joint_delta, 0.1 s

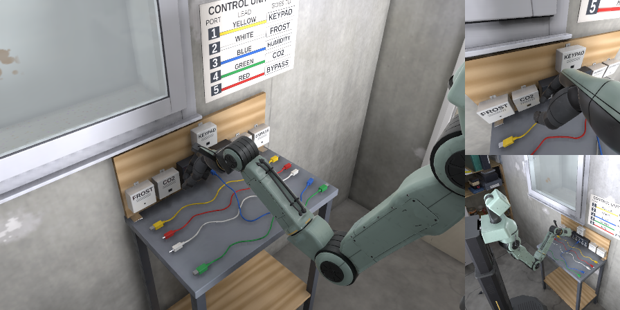R joints -33 19 108 -8 -78 62, 627 368 119, 15 59 -79, 96 -29 -3, 12, tips 19 35 148, 21 78 150, 7 53 89, -13 49 80. Torso joints 537. Base. Camera -260 513 834, 78 -25 -58, -32 -95 -1

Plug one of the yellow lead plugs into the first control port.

R524509478624520377499t500500500i500499500m500500500r500499500 B500500500
